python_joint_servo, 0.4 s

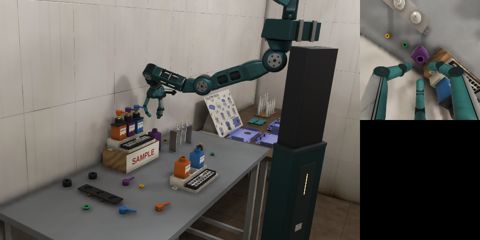R joints -41 59 47 -42 -109 -92, 546 315 197, 0 0 -100, -50 86 0, 42, tips 0 -29 152, 25 15 152, -25 15 153. Torso joints 752. Base. Camera -990 1330 702, 76 -59 -28, -59 -80 6
arm.servo_j([-0.719, 1.028, 0.820, -0.733, -1.903, -1.607])
arm.gripper.move(0.042)
arm.move_thumb(0.000, -0.029, 0.152)
arm.move_index(0.025, 0.015, 0.152)
arm.move_middle(-0.025, 0.015, 0.153)
torso.move(0.752)
base.move(0.000, 0.000, 0.000)

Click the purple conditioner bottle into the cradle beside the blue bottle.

arm.servo_j([-0.719, 1.036, 0.842, -0.740, -1.926, -1.628])
arm.move_index(0.024, 0.014, 0.152)
arm.move_middle(-0.025, 0.014, 0.152)
torso.move(0.714)
